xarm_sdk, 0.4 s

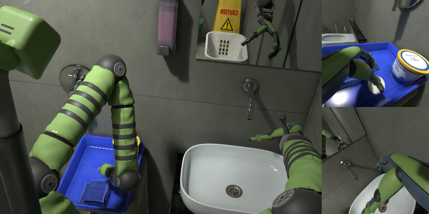R 727 -17 1118, 12 78 -61, 98 -17 -3, 118, tips 15 -28 141, 23 110 144, 6 110 144. L 415 401 768, 54 38 -76, 58 -82 0, 45, tips 15 -10 146, 23 -70 144, 6 -70 144. Camera -119 -510 1877, 51 63 -59, 80 -60 4
right.set_servo_cartesian([727.2, -16.9, 1118.1, -177.4, -52.1, 78.0])
right.set_gripper_position(850)
right.move_thumb(15.1, -27.7, 140.8)
right.move_index(23.2, 110.2, 143.8)
right.move_middle(6.2, 110.4, 143.8)
left.set_servo_cartesian([415.0, 400.9, 767.6, 179.8, -40.9, 35.2])
left.set_gripper_position(327)
left.move_thumb(14.8, -9.8, 146.2)
left.move_index(23.0, -69.9, 143.6)
left.move_middle(6.1, -70.4, 143.7)

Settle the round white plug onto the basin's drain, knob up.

right.set_servo_cartesian([727.6, -16.8, 1117.8, -177.5, -52.2, 78.1])
left.set_servo_cartesian([416.2, 401.9, 761.2, 179.9, -40.8, 35.2])
left.set_gripper_position(268)
left.move_thumb(14.9, -15.7, 146.2)
left.move_index(23.0, -65.8, 143.6)
left.move_middle(6.1, -64.7, 143.0)
